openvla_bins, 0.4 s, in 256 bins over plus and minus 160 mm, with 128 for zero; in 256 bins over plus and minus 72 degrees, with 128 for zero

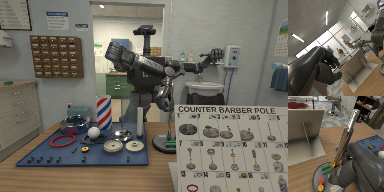R 128 78 681, 30 95 -9, -68 15 -72, 14, tips 18 25 108, 18 64 108, 6 44 67, -10 41 60, -22 40 54. L 463 -225 924, -24 84 -49, 33 55 77, 16, tips 15 -31 124, 21 -62 125, 4 -62 126, -12 -62 122, -28 -65 109. Base. Camera 397, 2 -98 -22

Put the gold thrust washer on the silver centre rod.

127 190 142 128 128 128 29 128 128 128 128 128 128 128 128 128 128 128 128 128 128 128 128 128 128 128 128 128 42 128 128 128 128 128 128 128 128 128 128 128 128 128 128 128 128 128 128
